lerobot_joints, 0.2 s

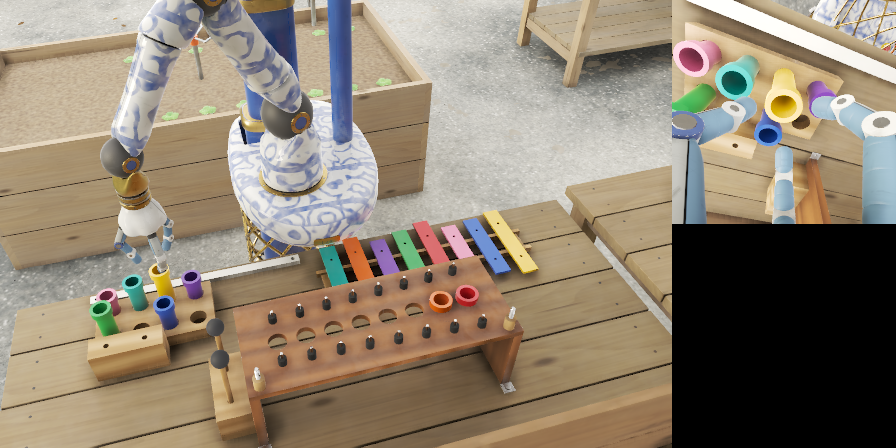R joints 68 20 3 126 -1 34 -144, 217 -326 167, 1 0 -100, 17 99 0, 56, tips 0 -36 147, 31 18 146, -31 18 147. Torso joints 540. Base. Camera 1166 -155 1040, -72 17 -67, 25 97 -3
{"j1.pos": 67.5, "j2.pos": 19.8, "j3.pos": 3.3, "j4.pos": 125.9, "j5.pos": -1.4, "j6.pos": 34.2, "j7.pos": -143.5, "grip.pos": 39, "thumb_x.pos": 0.0, "thumb_y.pos": -35.5, "thumb_z.pos": 146.9, "index_x.pos": 31.1, "index_y.pos": 18.0, "index_z.pos": 146.4, "middle_x.pos": -31.1, "middle_y.pos": 18.1, "middle_z.pos": 146.8, "t1.pos": 539.6, "forward.pos": 0.0, "left.pos": 0.0, "turn_left.pos": 0.0}

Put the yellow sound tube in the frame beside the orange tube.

{"j1.pos": 67.4, "j2.pos": 21.1, "j3.pos": 3.2, "j4.pos": 126.1, "j5.pos": -1.6, "j6.pos": 32.6, "j7.pos": -143.3, "grip.pos": 39, "thumb_x.pos": 0.0, "thumb_y.pos": -35.6, "thumb_z.pos": 146.9, "index_x.pos": 31.3, "index_y.pos": 18.0, "index_z.pos": 146.4, "middle_x.pos": -31.1, "middle_y.pos": 17.6, "middle_z.pos": 146.7, "t1.pos": 539.6, "forward.pos": 0.0, "left.pos": -0.2, "turn_left.pos": 0.0}
